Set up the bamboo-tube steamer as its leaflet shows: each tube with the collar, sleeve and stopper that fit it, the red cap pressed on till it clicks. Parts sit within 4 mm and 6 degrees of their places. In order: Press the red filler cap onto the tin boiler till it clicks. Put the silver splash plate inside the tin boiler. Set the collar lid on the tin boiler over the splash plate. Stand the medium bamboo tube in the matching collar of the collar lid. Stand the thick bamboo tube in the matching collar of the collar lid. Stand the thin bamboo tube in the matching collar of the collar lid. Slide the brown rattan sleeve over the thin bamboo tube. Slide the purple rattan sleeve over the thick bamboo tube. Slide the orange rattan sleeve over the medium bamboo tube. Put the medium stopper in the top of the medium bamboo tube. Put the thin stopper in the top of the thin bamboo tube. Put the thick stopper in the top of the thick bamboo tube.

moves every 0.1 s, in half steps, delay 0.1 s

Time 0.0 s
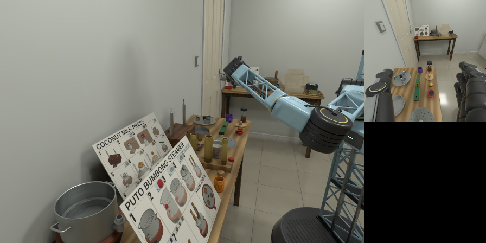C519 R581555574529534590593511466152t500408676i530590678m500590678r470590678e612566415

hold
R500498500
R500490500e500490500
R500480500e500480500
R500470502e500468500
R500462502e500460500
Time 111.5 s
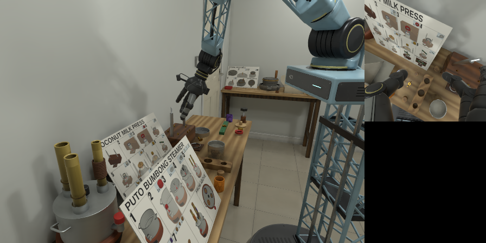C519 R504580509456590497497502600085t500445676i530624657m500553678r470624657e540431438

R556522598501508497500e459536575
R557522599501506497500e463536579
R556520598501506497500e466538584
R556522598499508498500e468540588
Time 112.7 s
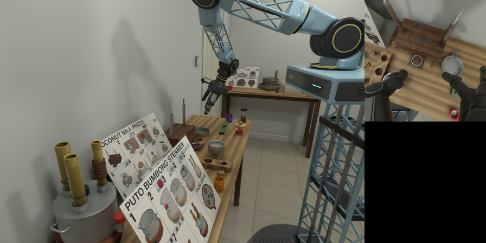C519 R537593568459591503511502599085t500445676i530624657m500553678r470624657e526454489

R556522598501508497500e512540591
R556522598502508499500e515544592
R556520598502508499500e520540588
R556520598502508499500e524540588
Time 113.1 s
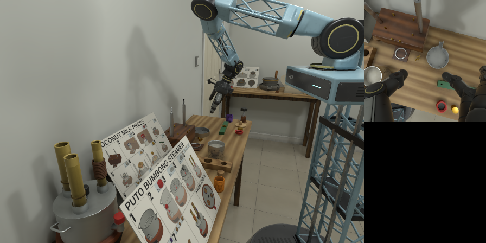C519 R549598589461592505516502599085t500445676i530624657m500553678r470624657e528462509

R556522598502506499500e528540585
R555520596502506499500e530542582
R555522596501508497500e537538581
R555522596501508497500e540540579
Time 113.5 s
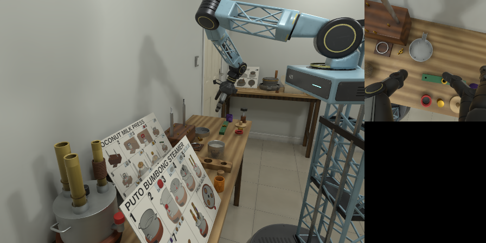C519 R562603612462592507521501598085t500445676i530624657m500553678r470624657e536473531

R556522598502508499500e545540578
R557520597502508499500e543544572
R557520597502508499500e546544570
R555522596502506499500e555540572
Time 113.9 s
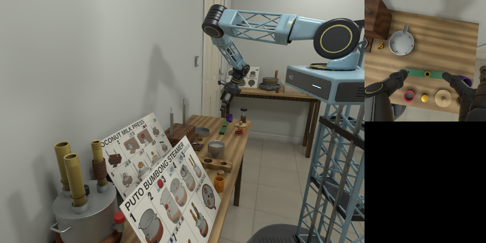C519 R572607630464593508526502597085t500445676i530624657m500553678r470624657e543479544

R556522598502506499500e558544569
R556524598502506499500e560546565
R553526594504506499500e563544563
R549532588504508499500e560548555
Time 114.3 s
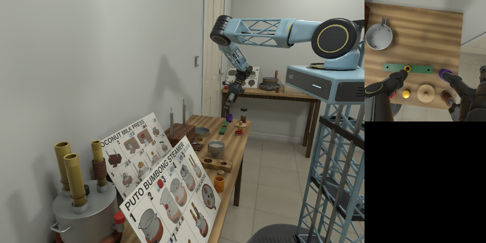C519 R583612651465593509530502595085t500445676i530624657m500553678r470624657e556489559

R544536577502508499500e556548546
R530536554502508499500e543540534
R516532530503506498500
R505520511504504499500
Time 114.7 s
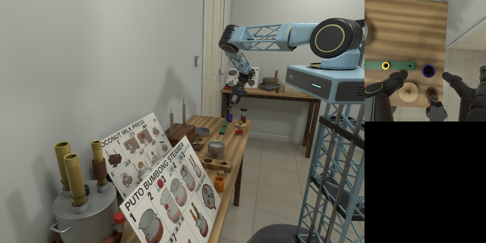C519 R593619667467594511534501594085t500445676i530625657m500553678r470624657e568499569

R498504504503502501500
hold
hold
R499500498
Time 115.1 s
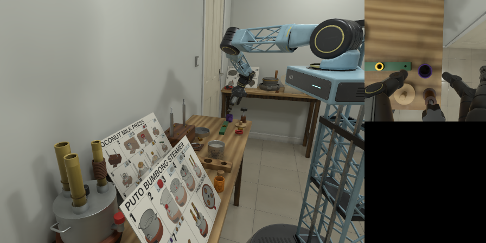C519 R593622669467594513536500593085t500445676i530624657m500553678r470624657e569501570

hold
R501500497
hold
hold
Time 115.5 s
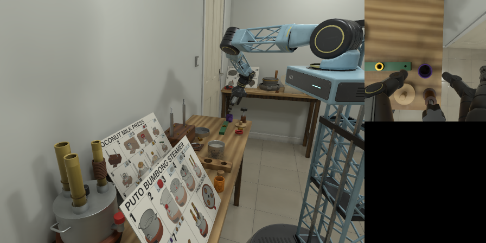C519 R593622668467594513536500593085t500445676i530624657m500553678r470624657e569501570

hold
R498520501t500501500m500498500
R498540504t500505500m500495500
R498554504t500508500m500492500e511540505
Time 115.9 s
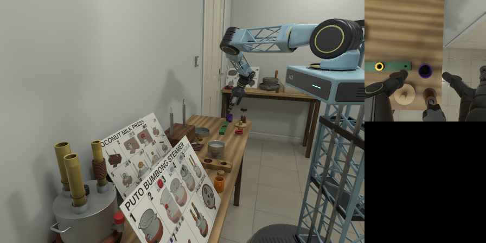C519 R593623668467593513536500593085t500445676i530625657m500553678r470624657e569501570

R498552504t500511500m500490500e509540503
R497544499t500512500m500489500e506536501
R500532500t500512500m500488500e506524501
R502516499t500512500m500488500
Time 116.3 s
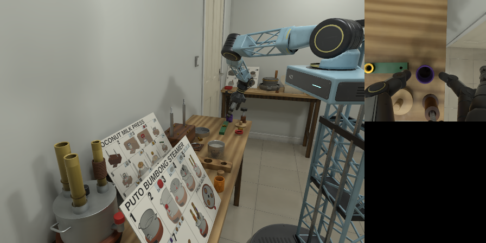C519 R592634669467594512536500593061t500456676i530625657m500541678r470624657e572511571

Rt500504500m500498500
Rt500505499i500498502m500493499r500498501
Rt500509498i500495504m500486496r500495504
Rt500514496i500493506m500478493r500493506
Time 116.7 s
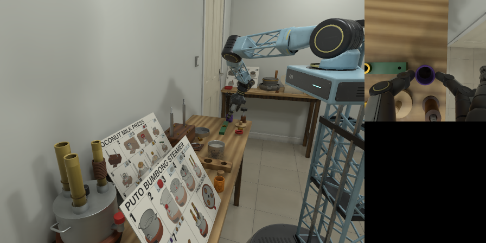C519 R593636669467594513536500593047t500463676i530624658m500533678r470623658e572511571

R500494500t500514496i500492506m500480494r500492506
R500474500t500515496i500492506m500480494r500492506
R495454493i500492506r500492506
R480446465i500492505r500492505
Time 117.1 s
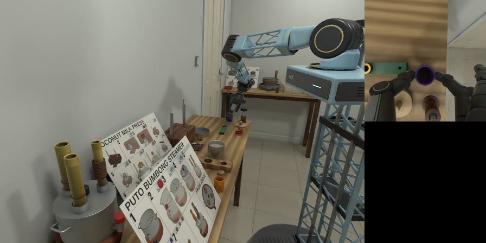C519 R593634669467593513536500593044t500465675i530615664m500532677r470615665e572509571

R459450434500498500500i500492505r500492505e434446454
R444458412i500492505r500492505
R441462405i500492505r500492505e420450431
R443466403i500492504r500492504e427450429
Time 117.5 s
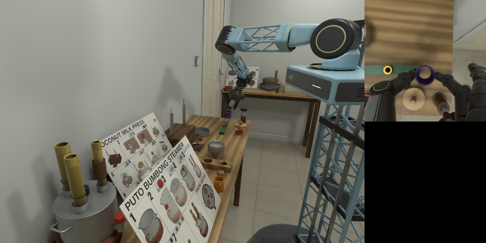C519 R586624657467593514536499593044t500465675i530606670m500532677r470605671e560498563

R443468403497498499500i500491504e432450426
R442468402r500496502e439450426
R442470402i500496502r500497501e441452422
R442470402499496498500e443456418
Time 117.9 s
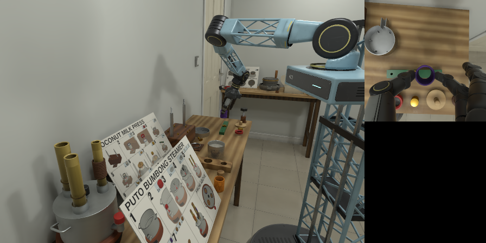C519 R572616635467593513535499593044t500465675i530596675m500532677r470597675e542485544

R440468403e449452416
R442470402e455454414
R443470403498498501500e460454414
R443470403e464452410
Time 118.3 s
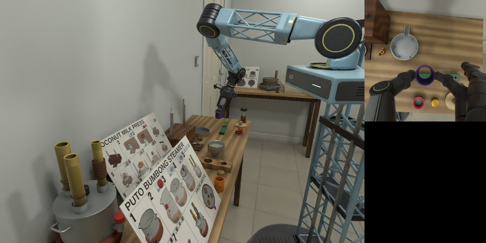C519 R562610617467593513534499594044t500465675i530594676m500532677r470595676e534477530

R442470402e470454411
R440470403e473452405
R441468405e478452406
R443470403497498499500e483452402
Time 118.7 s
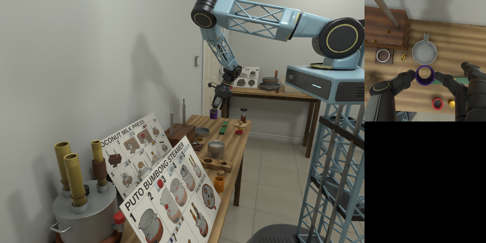C519 R550604597466593513533499594044t500465675i530594676m500532677r470595676e527467510

R443470403e488448399
R443470403500496500500e494452400
R441470405e499450401
R441470405e506450401
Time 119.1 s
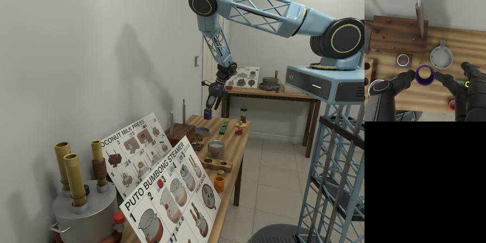C519 R537597574466593512532499595044t500465675i530594676m500532677r470595676e525455484

R443470403e513450399
R443470403e517450398
R443470403498498501500e521450405
R443470403e529450409
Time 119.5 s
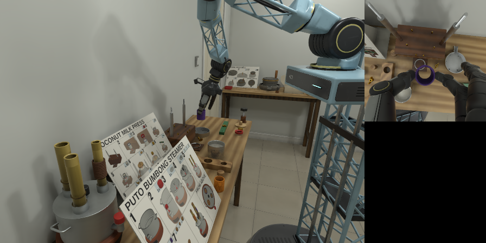C519 R526591556466593512532499595044t500465675i530594676m500532677r470595676e527447468

R443470403500498500500e535450410
R443470403e538452415
R443468403500498500500e542452420
R441470405e545454428
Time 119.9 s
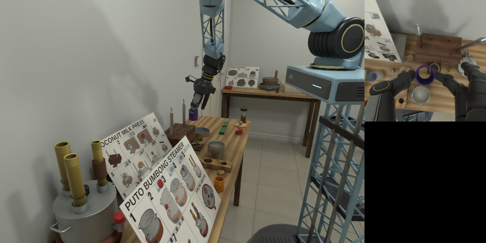C519 R514585536466593512531499595044t500465675i530594676m500532677r470595676e534436449

R441470405497498499500e546456434
R443470403
R443470403500498500500
R441468405
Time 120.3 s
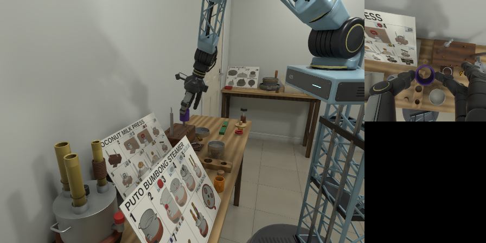C519 R502579516466594510530500595044t500465675i530594676m500532677r470595676e544427434

R441468405500496500500e547466455
R443470403e545472456
R443470403e541478457
R443470403e539484454
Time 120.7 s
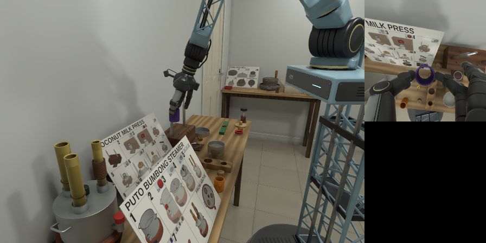C519 R490572495466594510528500596044t500465675i530594676m500532677r470595676e554420424

R441468405498498501500e535494449
R440470403
R441470405501498502500
R443470403e530522431
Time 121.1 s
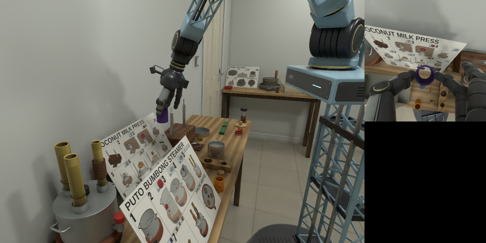C519 R478566475466594509527500596044t500465675i530594676m500532677r470595676e561418414

R443468403e527530427
R443470401498498501500e525534431
R442470402e521534439
R441470405
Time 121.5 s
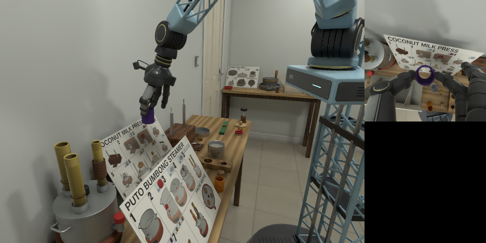C519 R465559452466593509526500596044t500465675i530594676m500532677r470595676e568426396

R441470405500498500500
R443470403
R443468403e510540459
R444470402498498501500e507542461
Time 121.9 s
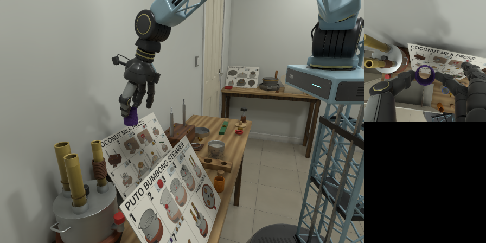C519 R454553435466594509526500597044t500465675i530594676m500532677r470595676e570432388

R443470403499496503500
R443472403
R442472406
R443472403e484546484
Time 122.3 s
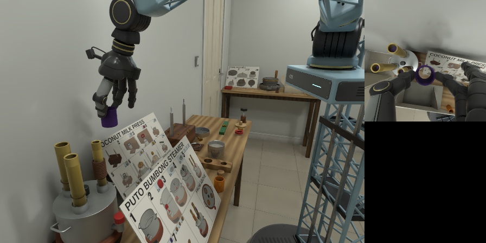C519 R443547414466593509524499597044t500465675i530594676m500532677r470595676e571441381

R443476403498498501500e479550488
R448490412
R455506429498496501500
R473526458
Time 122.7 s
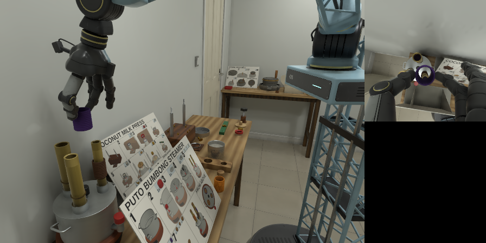C519 R430543393466593509524499597044t500465675i530594676m500532677r470595676e565453378

R490536485
R500526500
R502510503
hold
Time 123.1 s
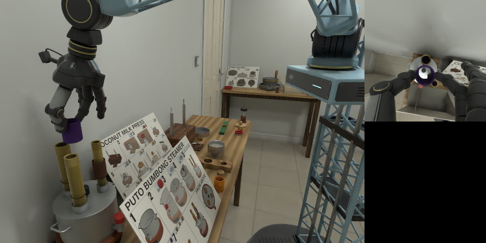C519 R428548389465593508523500597044t500465675i530594676m500532677r470595676e564456378

hold
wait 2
R499498503
R501498504
hold
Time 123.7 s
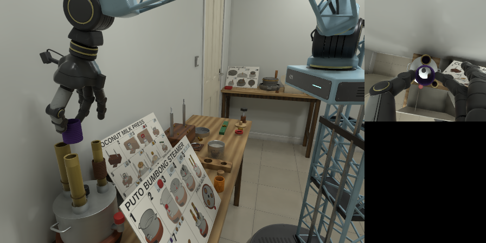C519 R428548389465593508523500597044t500465675i530594676m500532677r470595676e564456378

R501500502
hold
hold
R486502505
R471504508502502499500
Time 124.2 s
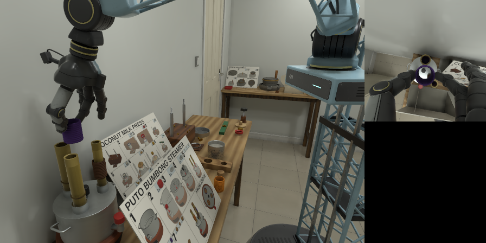C519 R428548389465593508523500597044t500465675i530594676m500532677r470595676e564456378

R459506511
R455508509
R465510510499498498500
R476514507
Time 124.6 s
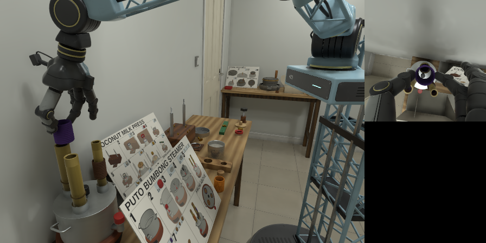C519 R419550391466594509524499597044t500465675i530594676m500532677r470595676e557461382

R488516504500500500500e488520504
R496520501e497520495
R501524497
R500530500
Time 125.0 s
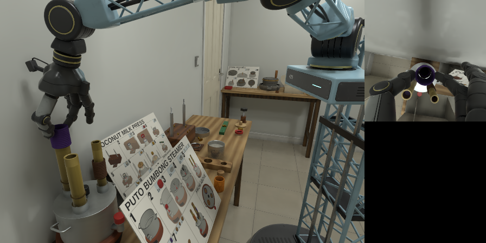C519 R417554392467594509523499597044t500465675i530594676m500532677r470595676e553465384

R501544502
R501558502
R500564500
R500564500
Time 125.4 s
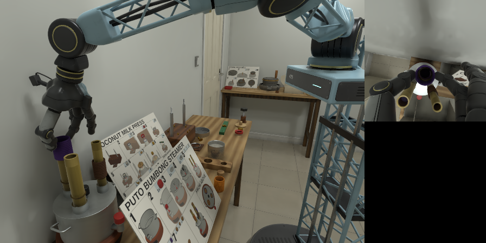C519 R417564392467594509523499597044t500465675i530594676m500532677r470595676e552469384

R502564499e494538495
R503562501e494538495
R500554500e498532497
R500544500
